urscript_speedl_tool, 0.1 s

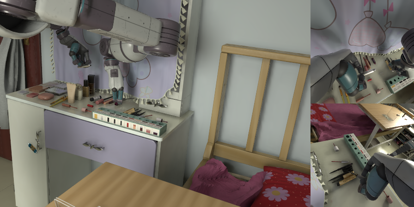R -131 486 1397, 8 95 30, 12 29 -95, 0, tips 24 43 133, 27 70 135, 9 56 78. L -331 367 1514, 27 80 -54, -51 -35 -78, 0, tips 25 -44 134, 27 -69 136, 9 -56 79. Base. Camera 551, 3 33 94, 100 -8 0

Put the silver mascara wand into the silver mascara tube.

speedl(in_tool([0.020, 0.021, -0.042, 0.19, 0.10, 0.74]), a=5) # right
rq_move(255) # right
set_thumb([0.000, 0.000, 0.000]) # right
set_index([0.000, 0.000, 0.000]) # right
set_middle([0.000, 0.000, 0.000]) # right
speedl(in_tool([0.169, 0.063, 0.076, 0.63, 0.31, -0.06]), a=5) # left
rq_move(255) # left
set_thumb([0.000, 0.000, 0.000]) # left
set_index([0.000, 0.000, 0.000]) # left
set_middle([0.000, 0.000, 0.000]) # left
set_base([0.000, 0.000, 0.00])
